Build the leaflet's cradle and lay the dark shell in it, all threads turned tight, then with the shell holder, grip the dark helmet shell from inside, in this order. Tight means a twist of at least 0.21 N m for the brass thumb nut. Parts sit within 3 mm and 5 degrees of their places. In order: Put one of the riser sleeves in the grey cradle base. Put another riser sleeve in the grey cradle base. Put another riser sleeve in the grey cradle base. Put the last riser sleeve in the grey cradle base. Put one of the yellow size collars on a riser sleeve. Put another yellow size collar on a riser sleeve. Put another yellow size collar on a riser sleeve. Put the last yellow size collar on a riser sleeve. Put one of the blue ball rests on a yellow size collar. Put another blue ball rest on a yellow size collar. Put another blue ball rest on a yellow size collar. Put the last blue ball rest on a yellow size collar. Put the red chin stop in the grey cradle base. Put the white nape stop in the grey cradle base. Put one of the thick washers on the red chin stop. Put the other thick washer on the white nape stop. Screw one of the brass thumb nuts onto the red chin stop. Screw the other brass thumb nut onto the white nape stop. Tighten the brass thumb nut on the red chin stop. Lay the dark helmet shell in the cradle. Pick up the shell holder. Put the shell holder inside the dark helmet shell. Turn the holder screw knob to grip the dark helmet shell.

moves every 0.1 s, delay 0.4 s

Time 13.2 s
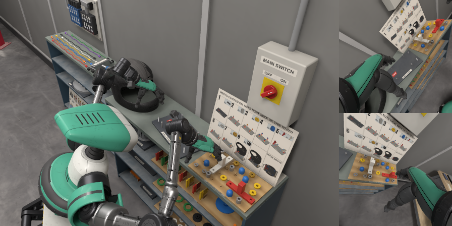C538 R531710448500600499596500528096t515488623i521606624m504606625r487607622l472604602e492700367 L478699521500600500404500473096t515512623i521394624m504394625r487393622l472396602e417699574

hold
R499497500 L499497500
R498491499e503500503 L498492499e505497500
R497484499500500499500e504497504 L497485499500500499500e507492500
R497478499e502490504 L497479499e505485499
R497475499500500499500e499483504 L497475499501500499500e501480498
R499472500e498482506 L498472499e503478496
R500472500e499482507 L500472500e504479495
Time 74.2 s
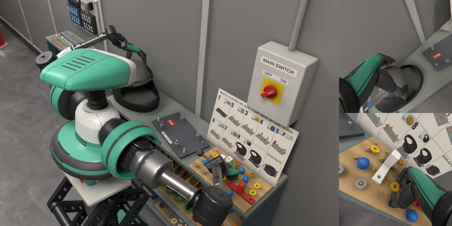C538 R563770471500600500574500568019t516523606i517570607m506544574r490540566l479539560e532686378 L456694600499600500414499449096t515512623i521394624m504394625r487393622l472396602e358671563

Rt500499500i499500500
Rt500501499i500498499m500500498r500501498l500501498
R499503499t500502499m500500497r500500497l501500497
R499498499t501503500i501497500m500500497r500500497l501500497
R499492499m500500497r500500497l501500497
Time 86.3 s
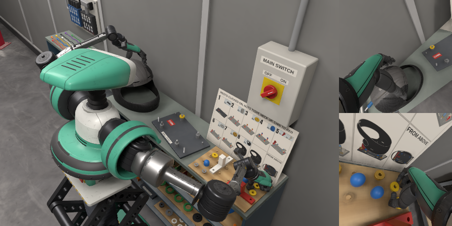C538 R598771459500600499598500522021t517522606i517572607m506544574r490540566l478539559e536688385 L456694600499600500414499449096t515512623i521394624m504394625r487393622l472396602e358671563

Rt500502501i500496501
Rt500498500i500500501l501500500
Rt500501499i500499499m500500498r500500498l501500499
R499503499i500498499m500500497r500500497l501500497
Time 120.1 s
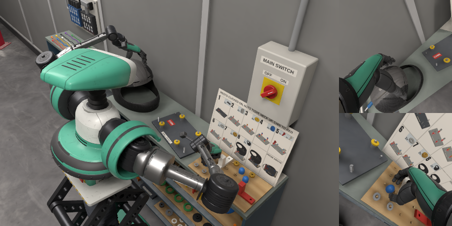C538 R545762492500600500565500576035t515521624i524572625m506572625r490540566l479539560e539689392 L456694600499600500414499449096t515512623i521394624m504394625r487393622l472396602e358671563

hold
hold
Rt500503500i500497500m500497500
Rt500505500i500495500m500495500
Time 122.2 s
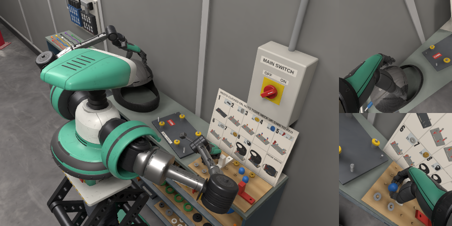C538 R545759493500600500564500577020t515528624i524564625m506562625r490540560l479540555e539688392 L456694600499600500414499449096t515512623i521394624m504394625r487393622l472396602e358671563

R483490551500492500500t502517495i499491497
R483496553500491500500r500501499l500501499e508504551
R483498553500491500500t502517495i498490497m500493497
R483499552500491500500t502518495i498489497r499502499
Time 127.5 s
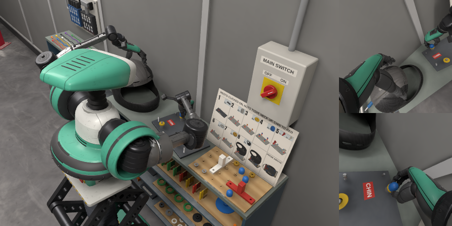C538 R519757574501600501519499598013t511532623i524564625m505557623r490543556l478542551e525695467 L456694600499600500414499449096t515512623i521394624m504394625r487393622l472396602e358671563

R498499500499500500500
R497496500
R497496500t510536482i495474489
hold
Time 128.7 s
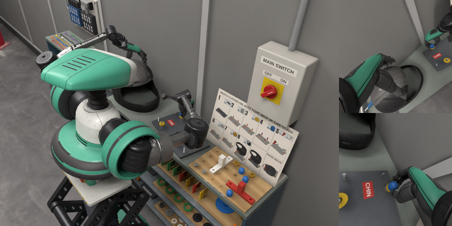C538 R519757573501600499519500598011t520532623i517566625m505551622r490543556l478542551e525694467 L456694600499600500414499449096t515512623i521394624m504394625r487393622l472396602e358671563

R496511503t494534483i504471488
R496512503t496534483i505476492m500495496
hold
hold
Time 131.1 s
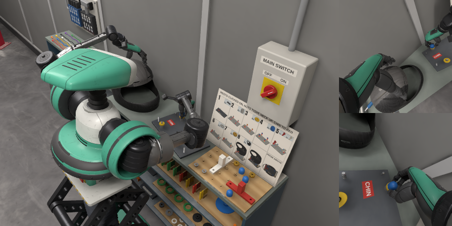C538 R520757573501600499520501598013t522529624i524568626m505546618r490543556l478542551e526694467 L456694600499600500414499449096t515512623i521394624m504394625r487393622l472396602e358671563

Rt494494500i500501499m502529508r500498507l501498506
Rt496498500m502525506l500499503
Ri500499500m501506502r500501503l500500503
Ri500499500m500496500r500500502l500500502
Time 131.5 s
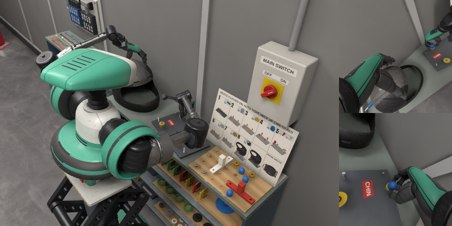C538 R519757573501600500520500598027t520524624i524574626m505558620r490542558l478541553e526693466 L456694600499600500414499449096t515512623i521394624m504394625r487393622l472396602e358671563

R501492499t499500501r500500502
R500480498500499500500m499496500
R504473489500496500500r500499501l501500501
R510476473500491500500r500499501
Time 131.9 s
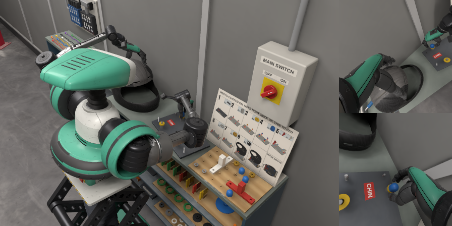C538 R518757574501600500519500598038t516521624i524572626m507576626r490541564l478540557e525694467 L456694600499600500414499449096t515512623i521394624m504394625r487393622l472396602e358671563

R517483459500488500500m500499500e530491459
R519491451500487500500l500499501e529494452
R520497448500487501500e525497449
R519499447499487501500
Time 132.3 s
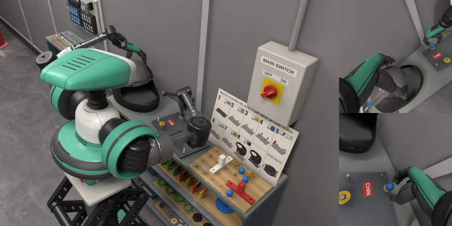C538 R521747567501600500511500599036t515521625i524572625m506572626r490540566l479540559e531690461 L456694600499600500414499449096t515512623i521394624m504394625r487393622l472396602e358671563

R519500448499487501500
R519501448499487500500
R520501447499487500500
R520500447499486501500
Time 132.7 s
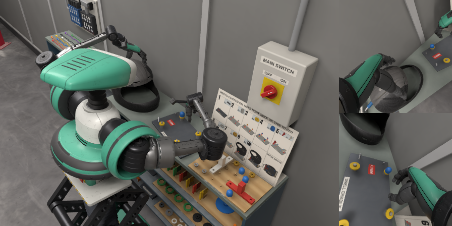C538 R528745548501600501495499600035t515521625i524572625m506572626r490540566l478539560e542688441 L456694600499600500414499449096t515512623i521394624m504394625r487393622l472396602e358671563

R520500447499486501500e501496454
R520501448500487501500e498495456
R520501448500487500500
R520500448499486500500
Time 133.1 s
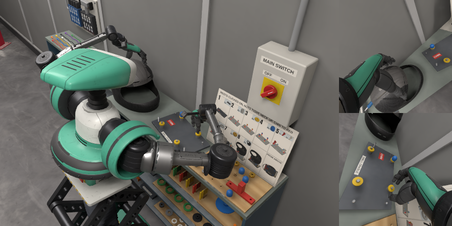C538 R536745527501600500476500597035t515521625i524572625m506572626r490540566l478539560e545689420 L456694600499600500414499449096t515512623i521394624m504394625r487393622l472396602e358671563

R520500447499486501500
R519501447499487501500
R520501447499487500500
R520501448499487500500
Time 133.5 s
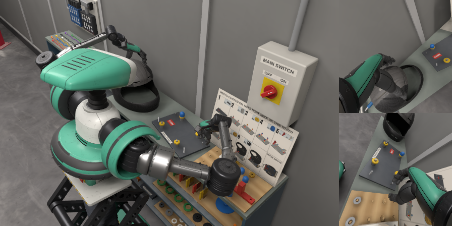C538 R544745506501600501458500591035t515521625i524572625m506572626r490540566l478539560e543687403 L456694600499600500414499449096t515512623i521394624m504394625r487393622l472396602e358671563

R520500448499487501500
R520501447499487501500
R520501447500486500500
R519504448500486500500
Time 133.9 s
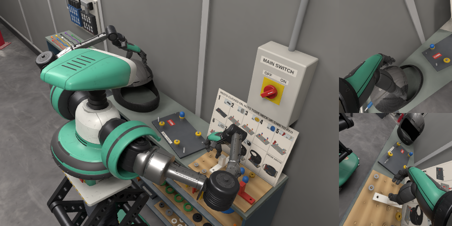C538 R552745484501600501442500582035t515521625i524572625m506572626r490540566l478539560e539685389 L456694600499600500414499449096t515512623i521394624m504394625r487393622l472396602e358671563

R518509452499487500500
R516516459499489500500
R511521470499491500500e500501500
R506523483499493501500e503503505
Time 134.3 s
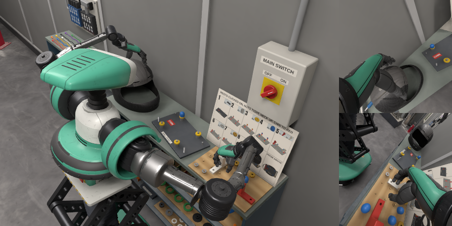C538 R560746463501600502428499569035t515521625i524572625m506572626r490540566l478539560e535682381 L456694600499600500414499449096t515512623i521394624m504394625r487393622l472396602e358671563

R503517494499495500500e504503506
hold
R500501500
R499499499500500500500
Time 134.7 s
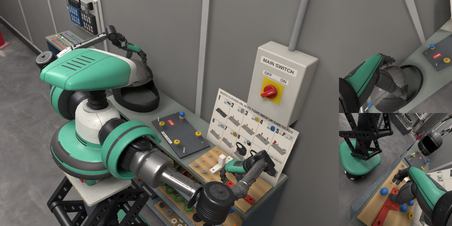C538 R565753450500600501419499559035t515521625i524572625m506572626r490540566l478539560e534683380 L456694600499600500414499449096t515512623i521394624m504394625r487393622l472396602e358671563

hold
hold
hold
hold
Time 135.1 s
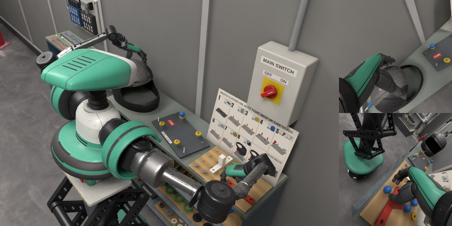C538 R565756450500600501418500557035t515521625i524572625m506572626r490540566l478539560e534683380 L456694600499600500414499449096t515512623i521394624m504394625r487393622l472396602e358671563

R500500500
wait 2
R500506501
R500511501499500500500
R500514500
R500513500
R500512500
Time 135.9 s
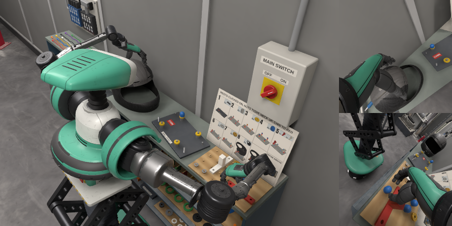C538 R565757450500600501418500557035t515521625i524572625m506572626r490540566l478539560e535683381 L456694600499600500414499449096t515512623i521394624m504394625r487393622l472396602e358671563

R500511500500500500500
R500510500
R500508500
R500504500
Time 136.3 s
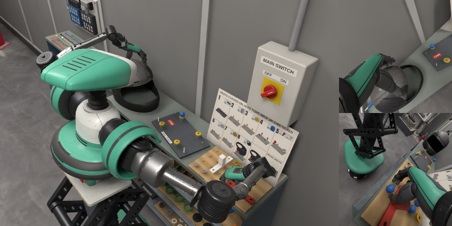C538 R565762450500600500418500557035t515521625i524572625m506572626r490540566l478539560e535685382 L456694600499600500414499449096t515512623i521394624m504394625r487393622l472396602e358671563

hold
hold
Rt500506500i500495500m500495500
hold
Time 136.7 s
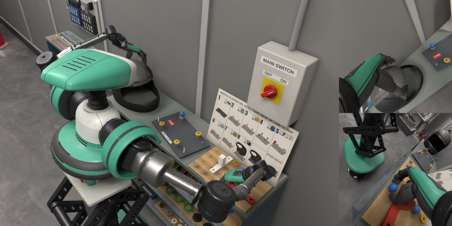C538 R565765450500600500418500557035t515521625i524572625m506572626r490540566l478539560e536687383 L456694600499600500414499449096t515512623i521394624m504394625r487393622l472396602e358671563

Rt500507500i500495500m500494500
Rt500506500i500495500m500494500
Rt500506500i500495500m500494500
Rt500502499i500499500m500494500
Rt500504499i500498500m500499500
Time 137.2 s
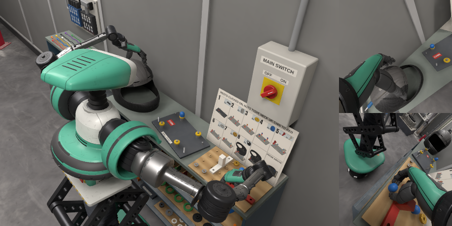C538 R565765450500600500418500557026t515526625i524567625m506567626r490540566l478539560e536687383 L456694600499600500414499449096t515512623i521394624m504394625r487393622l472396602e358671563

Rt501511497i499495499m500497498r500500499l501500499
Rt501517496i499492498m500495497r500500497l501500497
Rm500494497
R500498500t501515496r500500497l501500497
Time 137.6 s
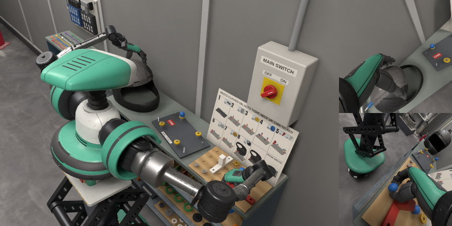C538 R565765450500600500418500557021t515527625i524565626m506562626r490540566l478539560e536686383 L456694600499600500414499449096t515512623i521394624m504394625r487393622l472396602e358671563

R500493500r500500497l501501497
R500487500500501500500
R499481501500503500500i499492498r500500497l500500498
R497475505500505500500r500501497l500500498
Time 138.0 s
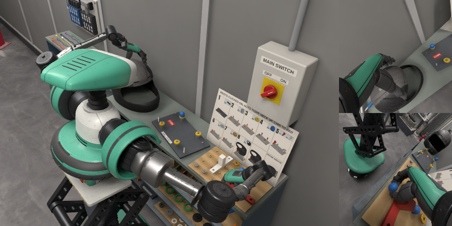C538 R565765450500600500418500557019t515529625i524565626m507562625r490540563l479539557e536686383 L456694600499600500414499449096t515512623i521394624m504394625r487393622l472396602e358671563

R493470512500507500500
R487471523500509500500
R481477536500510501500r500501498l500501499
R476486545500511501500
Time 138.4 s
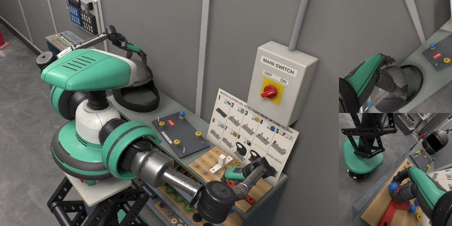C538 R565758451500600500420500560018t515530625i524565626m507562625r490540559l479539554e535684381 L456694600499600500414499449096t515512623i521394624m504394625r487393622l472396602e358671563

R474494548500512500500t502515496l500501499
R473498548501512500500t502516495i498491497m499493497r499501499l500501499e508502515
R472499548501512500500t502518495i498490497m499492497
R472499548501512500500t503520493i498489496m499491496r500502499l500501499
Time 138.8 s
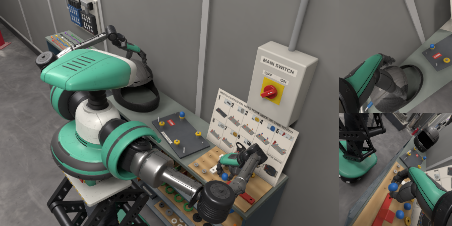C538 R557749464499600499429500571018t515530625i524565626m507562625r490541557l479540552e535683381 L456694600499600500414499449096t515512623i521394624m504394625r487393622l472396602e358671563

R471500548501511500500t503520494
R471500548501511500500m500492497
R470500547501512499500
R470500546500512499500e509504532
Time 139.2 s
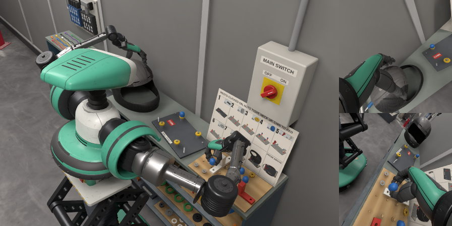C538 R546748484499600499442500582018t515530625i524564626m506561625r490542556l478542551e539685388 L456694600499600500414499449096t515512623i521394624m504394625r487393622l472396602e358671563

R469500546500512500500e509503535
R468500546501512500500e507504538
R467501545501512499500e505506540
R467499545501511499500e502506543
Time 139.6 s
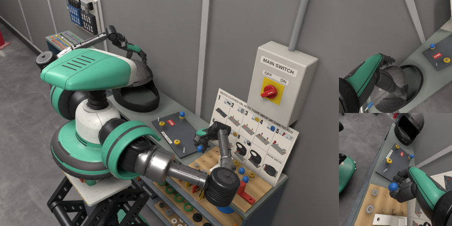C538 R534748503500600499457501590018t515530625i524564625m506561625r490543556l478542551e542688401 L456694600499600500414499449096t515512623i521394624m504394625r487393622l472396602e358671563

R466500544500511499500e499507546
R466500544500512500500e495507547
R466501543501512500500e492508548
R465501543501512499500
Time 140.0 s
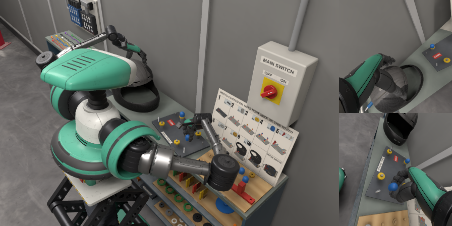C538 R520748522500600499472500596018t515530625i524564625m506561625r490543556l478542551e545690418 L456694600499600500414499449096t515512623i521394624m504394625r487393622l472396602e358671563

R465501542500512499500
R466501541500511499500
R469503537501510499500
R475505530501509499500
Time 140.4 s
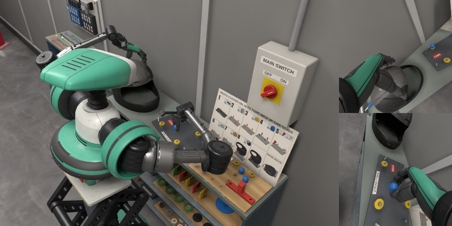C538 R506748540499600500489500599018t515530625i524564625m506561625r490543556l478542551e541693438 L456694600499600500414499449096t515512623i521394624m504394625r487393622l472396602e358671563

R482508521500507499500e483504525
R490508512500505499500e489502515
R496504505t501517495i498490497m500494497r499500500
Rt501515496i498491498m500494498
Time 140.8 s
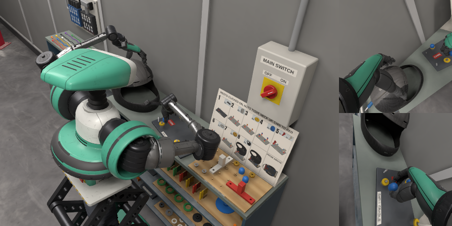C538 R493749555500600500503500600018t515530625i524564625m506561625r490543556l478542551e533697456 L456694600499600500414499449096t515512623i521394624m504394625r487393622l472396602e358671563

Rt501514496m500495498
hold
hold
hold
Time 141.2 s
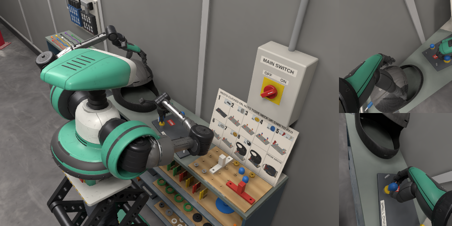C538 R490751559501600500508500600018t515530625i524565625m506561625r490543556l478542551e530697460 L456694600499600500414499449096t515512623i521394624m504394625r487393622l472396602e358671563

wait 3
R499503499
R499507498
R500507498
R500505499
R500504500
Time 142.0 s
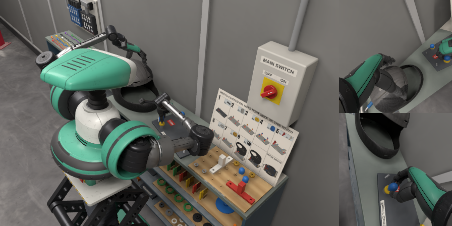C538 R490751559501600500508500600018t515530625i524565626m506562625r490543556l478542551e530697460 L456694600499600500414499449096t515512623i521394624m504394625r487393622l472396602e358671563

R500504500
R500504500
R500504499
hold
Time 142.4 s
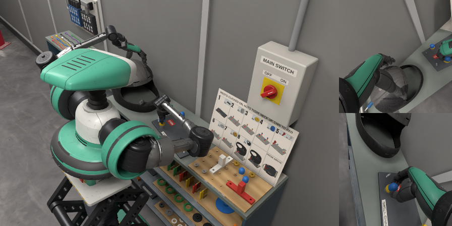C538 R490754558501600500508500600018t515530625i524565626m506562625r490543556l478542551e529699459 L456694600499600500414499449096t515512623i521394624m504394625r487393622l472396602e358671563

hold
hold
R499503500t502521493i498487495m499491496l500500501
R499505500t503528489i498483494m499487495
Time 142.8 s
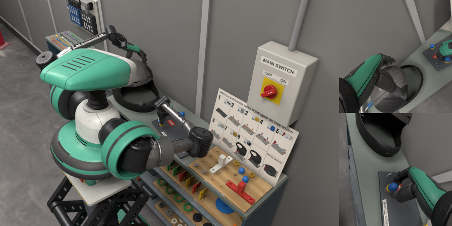C538 R490756558501600500508500600018t515530625i524565626m506562625r490543556l478542551e529699459 L456694600499600500414499449096t515512623i521394624m504394625r487393622l472396602e358671563

R499506500t504529489
R500507499t505533486i498482493m500486493l501500500
R500510499t506536484i497481493m499484493
R500512499t507539481i496479491m499483491
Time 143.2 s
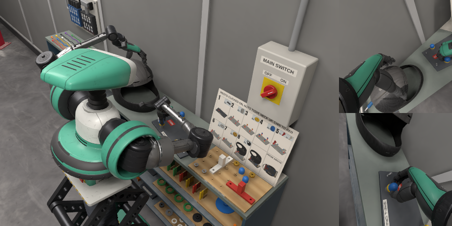C538 R490757558501600500508500600017t514530624i524564625m506561625r490543556l478542551e529700459 L456694600499600500414499449096t515512623i521394624m504394625r487393622l472396602e358671563

Ri496479492
R500511499t507540481i496481493m500483492
Rt507540480
hold
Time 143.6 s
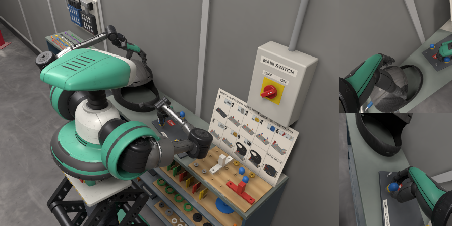C538 R490757558501600501508499600016t513531624i524563625m505560624r489543556l478542551e529700459 L456694600499600500414499449096t515512623i521394624m504394625r487393622l472396602e358671563

hold
R499507499
R499503499
R499499499
R499496499
R499496499
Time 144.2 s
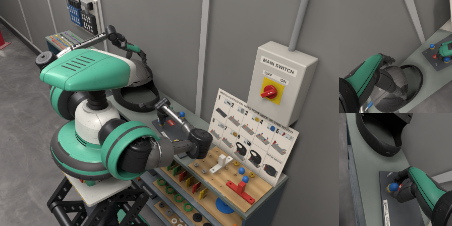C538 R490757558501600501507499600016t512531624i523563625m505560624r489543556l478542551e529700459 L456694600499600500414499449096t515512623i521394624m504394625r487393622l472396602e358671563

hold
hold
R499496500
hold
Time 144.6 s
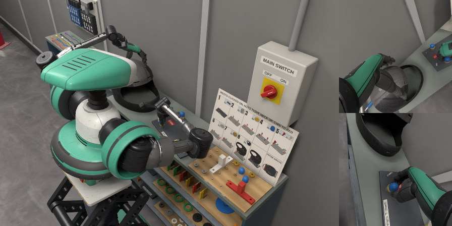C538 R490757558501600500508500600016t513531624i523564625m505561625r489543556l478542551e529700459 L456694601499600500414499449096t515512623i521394624m504394625r487393622l472396602e358671563

Rt507539481i498479492m500482490
hold
Rt504527490i498486495m500488494
Rt500507498i498497499m498497499
Rt499500500i499501500m498500500
Rt499499500i499502500m499501500
Rt500499500i499502500m500502500
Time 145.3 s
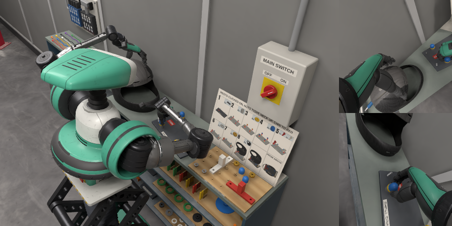C538 R491757558501600500508500600016t514531624i525564625m507561625r489543556l478542551e529700459 L456694600499600500414499449096t515512623i521394624m504394625r487393622l472396602e358671563

Rt500498499i499502499m500502499
Rt501493499i500506500m500506499r500499502l500499501
Rt502491499i501507500m500509499r500500504l501498505
Rt502494500i501505500m501507500r500499505l500499503
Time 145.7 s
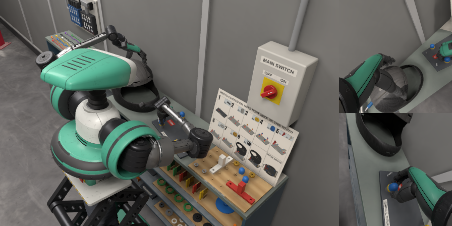C538 R490756558501600500508500600021t513529625i523567626m505563626r489543556l478542551e529700459 L456694600499600500414499449096t515512623i521394624m504394625r487393622l472396602e358671563

Rt501499501i501500500m501503501r500499503l501498504
R501496499r501497504l501498503
R501485499500499500500e504490500
R505475495500497500500m500499500r500499503l500500502
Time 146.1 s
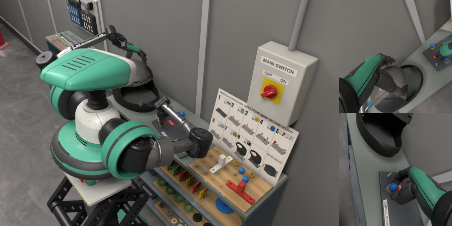C538 R490756558501600500508500600036t514521624i523573625m505571625r490542559l478540554e529700459 L456694600499600500414499449096t515512623i521394624m504394625r487393622l472396602e358671563

R517474484500494500500r500500502
R530480472500491500500l500500501
R537488465500489501500r500500502l500500501
R540495463500488501500
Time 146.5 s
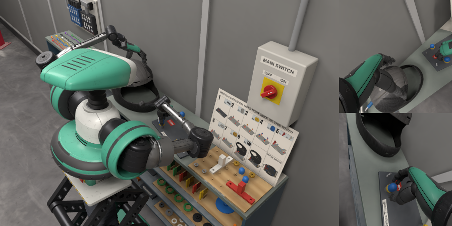C538 R490752558501600500506500600036t514522625i524572625m506572626r491540564l479538557e531697458 L456694600499600500414499449096t515512623i521394624m504394625r487393622l472396602e358671563

R541499462499488500500e518491454
R540500462499489500500e514490455
R540500462499489500500e510492456
R541500462500488500500e506494457
